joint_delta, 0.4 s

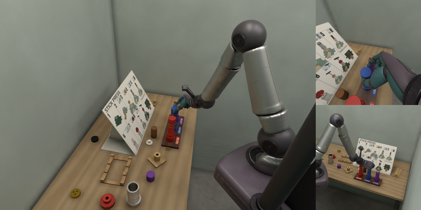R joints -13 33 -9 125 5 -30 56, 561 60 169, 41 46 -79, 76 -65 2, 29, tips 15 16 124, 15 73 126, 6 45 63, -10 43 56, -22 42 51. Torso joints 715. Base. Camera -173 602 834, 70 -41 -58, -48 -88 4

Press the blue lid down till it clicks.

R258500244399681780321498t500502500i500502500m500498510r500498508l501498506
